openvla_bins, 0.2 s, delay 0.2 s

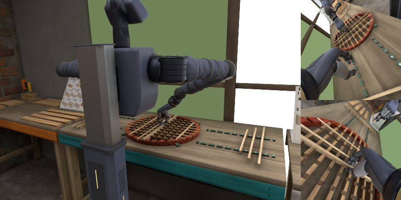R 82 145 1322, 3 98 22, -87 -8 48, 8, tips 15 35 125, 23 58 125, 6 58 126, -9 40 61, -20 38 55. L -249 12 1523, 5 97 23, -86 -8 50, 24, tips 14 -27 124, 24 -66 126, 6 -66 125, -9 -40 66, -22 -39 59. Base. Camera 1269, -4 -97 -23

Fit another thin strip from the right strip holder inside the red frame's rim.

135 125 123 128 128 128 60 128 128 128 128 128 128 128 128 128 128 129 131 128 128 130 128 128 128 128 128 128 64 128 128 128 128 128 128 128 128 128 128 128 128 128 128 128 128 128 128
